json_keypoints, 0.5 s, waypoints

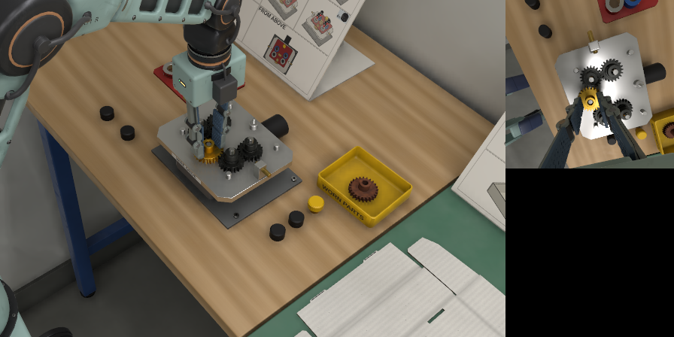R 478 87 97, 1 1 -100, 100 6 1, 30. Base. Camera 56 -583 939, 40 52 -75, 83 -56 6
{"arm": {"points": [477.2, 86.4, 216.6, 452.9, 85.9, 96.4, 503.1, 89.0, 96.8]}, "base": [0.0, 0.0, 0.000]}

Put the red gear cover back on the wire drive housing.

{"arm": {"points": [482.0, 93.7, 239.9, 457.7, 93.6, 119.8, 507.9, 95.7, 120.1]}, "base": [-0.2, -0.1, 0.000]}
